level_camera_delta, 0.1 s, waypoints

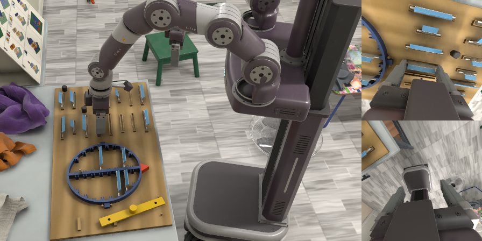R 38 984 1317, 0 100 0, 14 0 99, 94. L -211 1037 1015, -9 100 -3, -18 1 98, 78. Base. Camera 1072, 4 71 70, 100 -5 0

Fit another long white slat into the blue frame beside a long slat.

R500500500500500500500 L500499500500500499501 B500500499
